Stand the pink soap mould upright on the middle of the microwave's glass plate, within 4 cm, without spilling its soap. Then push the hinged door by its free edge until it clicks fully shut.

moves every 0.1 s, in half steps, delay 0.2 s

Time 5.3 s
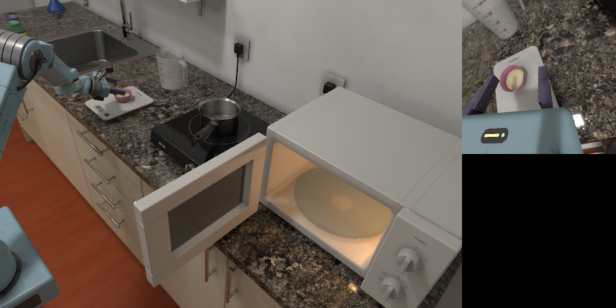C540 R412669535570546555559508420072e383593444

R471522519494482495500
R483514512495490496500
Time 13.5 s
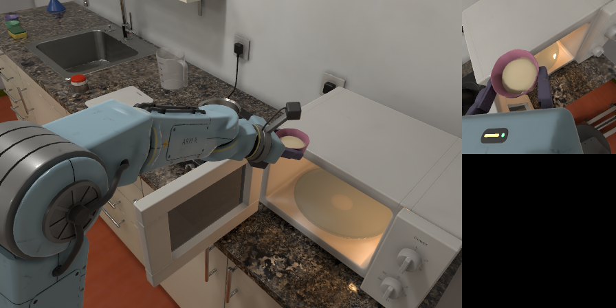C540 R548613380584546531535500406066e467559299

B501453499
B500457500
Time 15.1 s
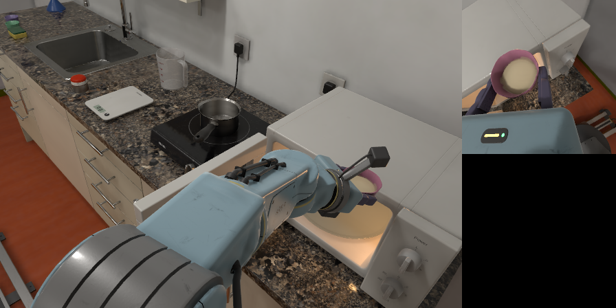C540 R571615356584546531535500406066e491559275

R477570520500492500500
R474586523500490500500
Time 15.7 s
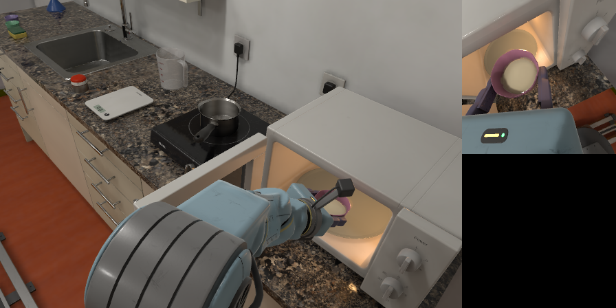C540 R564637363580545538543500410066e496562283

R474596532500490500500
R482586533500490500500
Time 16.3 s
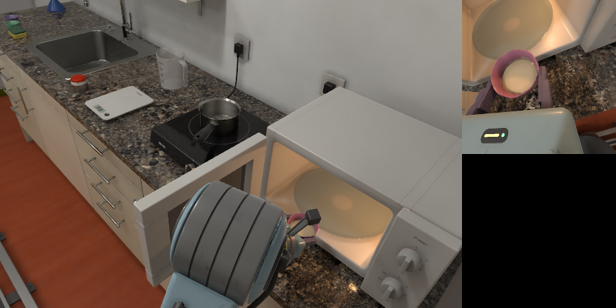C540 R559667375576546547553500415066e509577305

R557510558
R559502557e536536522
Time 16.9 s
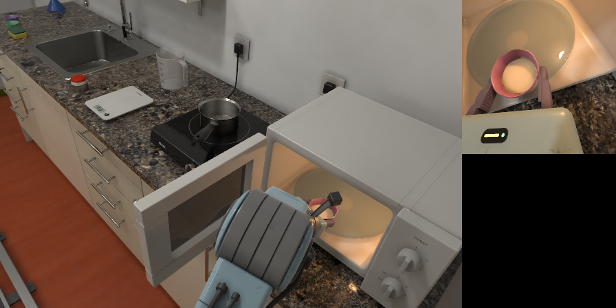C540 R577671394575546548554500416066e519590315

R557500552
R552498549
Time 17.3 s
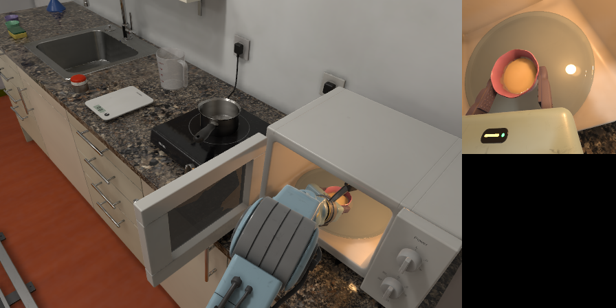C540 R588672405575546548554500416066e523598320

R517506515
R509510509
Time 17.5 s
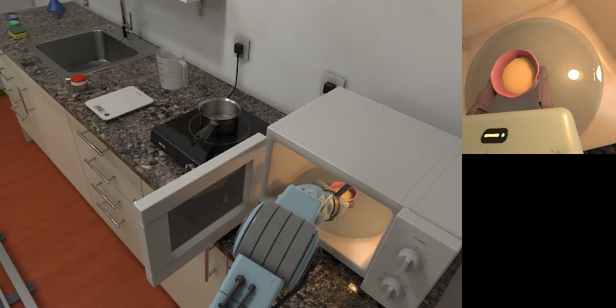C540 R592672409575546548554500416066e524602322

R505512504
R502512501
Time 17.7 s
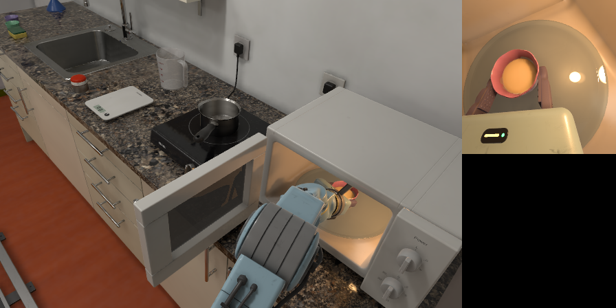C540 R594673410575546548554500416066e525605324

R500508500
hold
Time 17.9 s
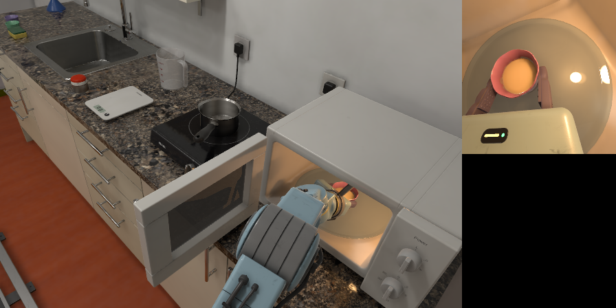C540 R594674411575546548554500416066e525606324

hold
R500502500500500500500
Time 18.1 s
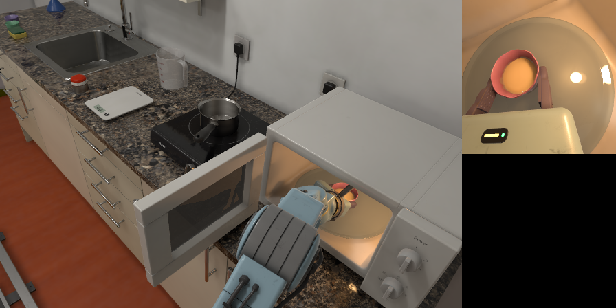C540 R594675410575546548554500416066e526606324

R500502500500500500510
hold
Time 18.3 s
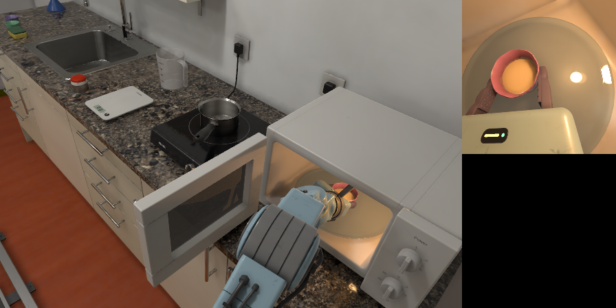C540 R594675410575546548554500416066e526606324

hold
hold
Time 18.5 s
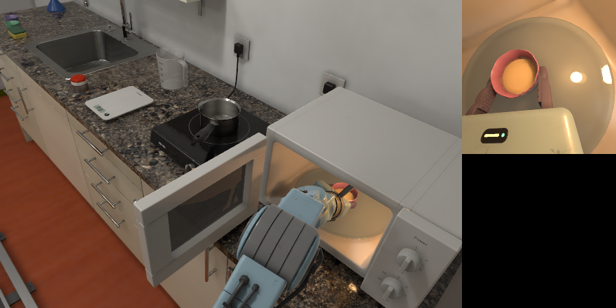C540 R594675410575546548554500416070e526606324

R498498499
R494494493
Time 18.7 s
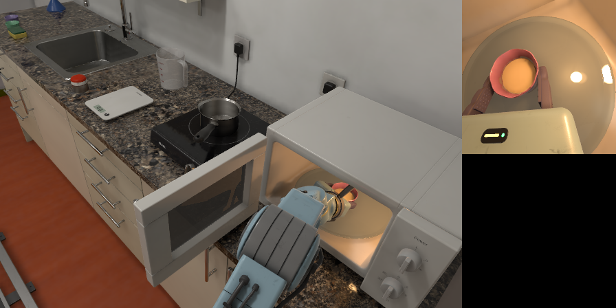C540 R594675410575546548554500416072e526607325

R487490485
R478486481
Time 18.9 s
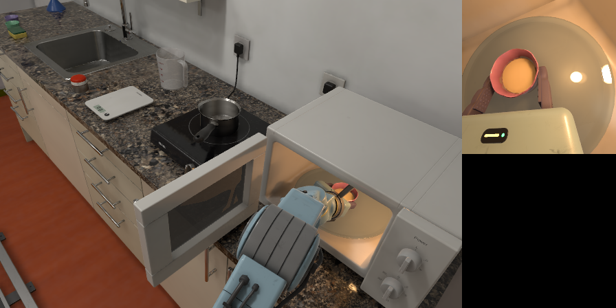C540 R593675410575546548554500416072e525606324

R469484476
R464488469
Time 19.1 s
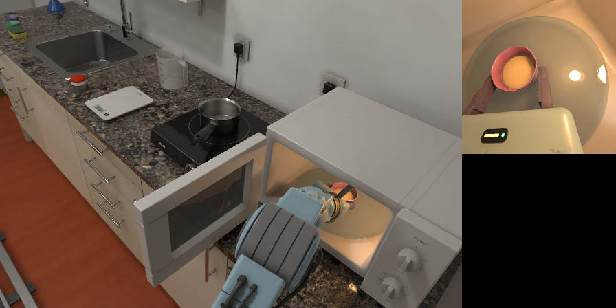C540 R591673408575546548554500416072e524603323

R459492461
R449494449e484454468
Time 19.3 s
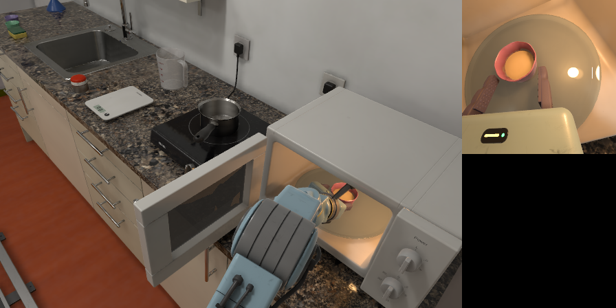C540 R588672406575546548554500416072e523601322

R437496437
R429494426
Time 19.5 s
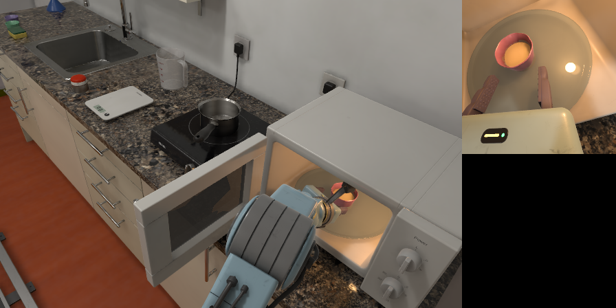C540 R583671401575545548554500416072e521596319

R425494425
R423492424
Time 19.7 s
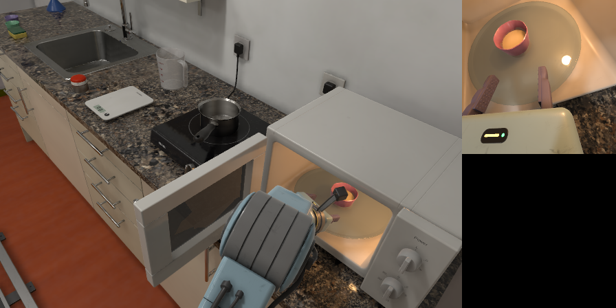C540 R574670391575545549554500416072e517588313

R421486425498502504460
R419472433497502507460
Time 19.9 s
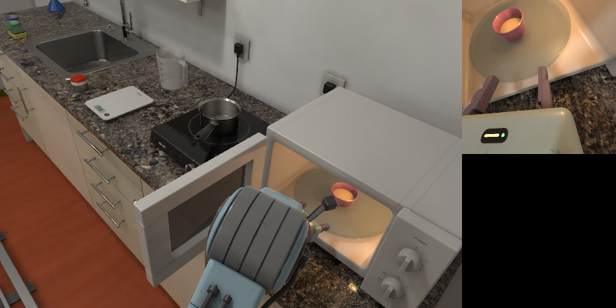C540 R568670385575545549555500416072e515585311

R420460440493502510460
R423444452491504514460
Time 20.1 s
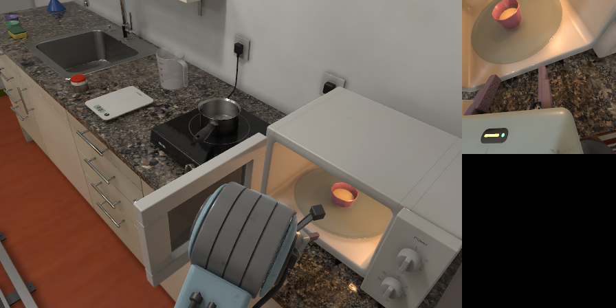C540 R557667375574548548554500416057e508576304

R427434463490504515460
R431430474490504517470e448454427
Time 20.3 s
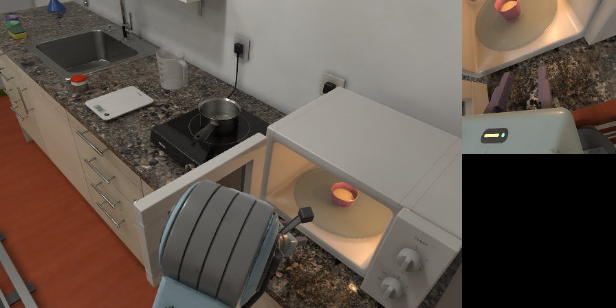C540 R550663371573551546554500416037e505573301

R435430478490504517500
R443432480490504517500
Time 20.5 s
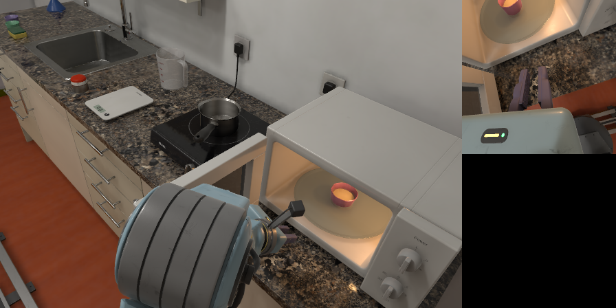C540 R541653367569558543552500415001e495564289

R438430482490504517500
R436426481490504517500
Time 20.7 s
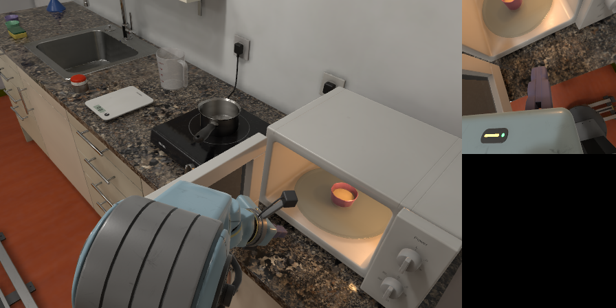C540 R536648365567562540551500414000e493562286

R435424478489504519500
R431424478488504521500
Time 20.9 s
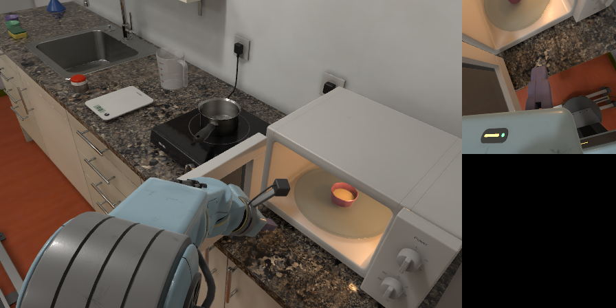C540 R529640363564568537550500413000e487560279

R422426483490502522500
R415436493489502519500
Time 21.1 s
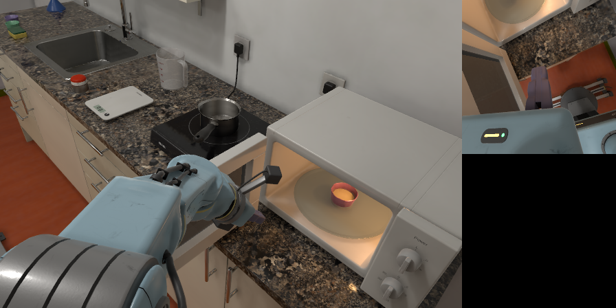C540 R522632360559574533549500413000e483558273

R406446502489502519500
R401460513489502519500
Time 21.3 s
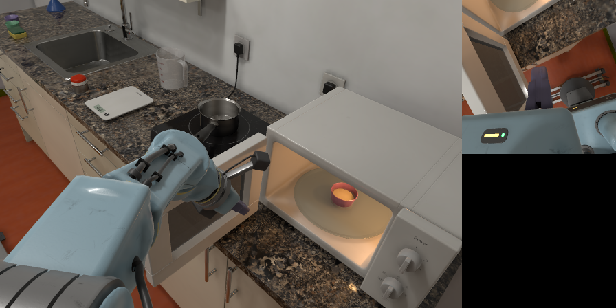C540 R513624358554579530548500412000e479556267

R398472524489502519500
R398486533490500517500
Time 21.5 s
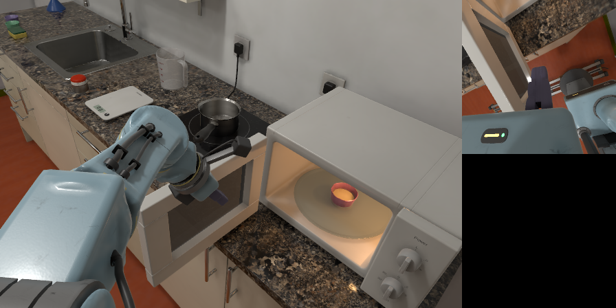C540 R503619359548584526548500412000e477556266

R398494538492500516500
R401498535493500514500
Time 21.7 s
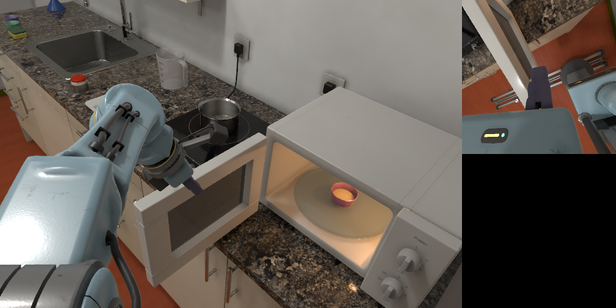C540 R489616363541589522548500412000e478557272

R408504536492500512500
R424516530493498510500
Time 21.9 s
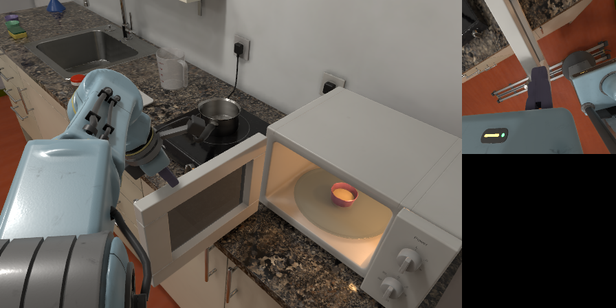C540 R478615367536591519548500412000e478558278

R446532521496498509500
R466548510
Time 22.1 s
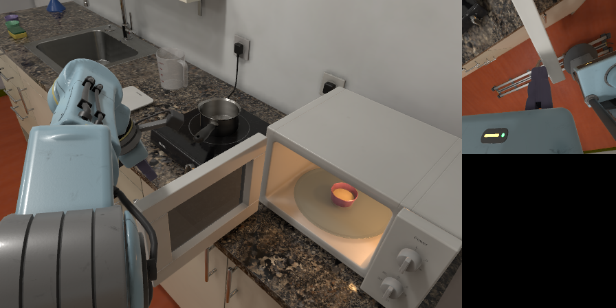C540 R471616369534593517548499412000e478559281

R485560504
R498558499499500502500
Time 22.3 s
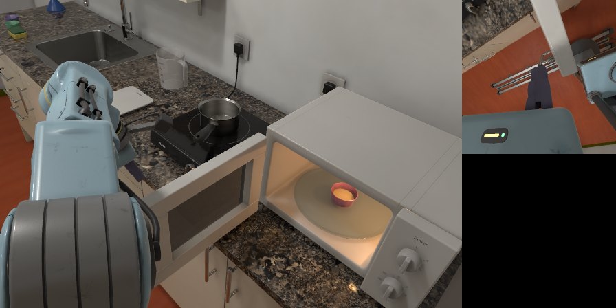C540 R466620371531594516549499413000e478561286

R504544497
R504524497
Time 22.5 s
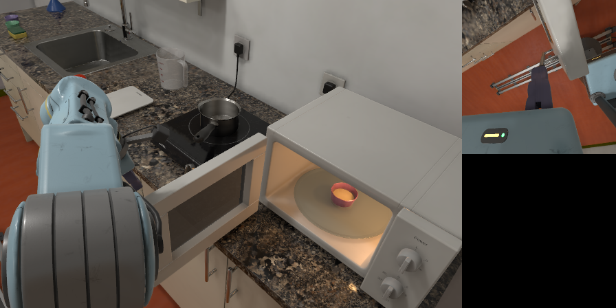C540 R464628371530594516549499413000e479562289

R501508498
hold
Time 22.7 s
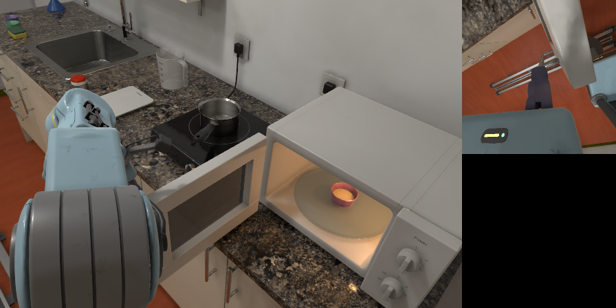C540 R465631371530594516549499413000e479562289

hold
R505500494
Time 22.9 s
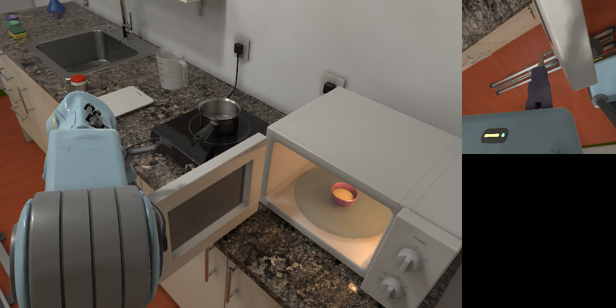C540 R465632371530594516549499413000e479562289

R512500488
R519500483
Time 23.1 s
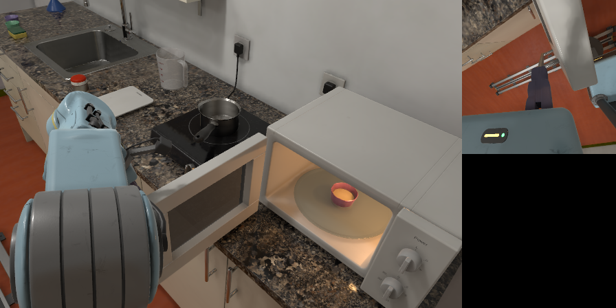C540 R465632370530594516549499413000e479562289

R522500477
R527500471
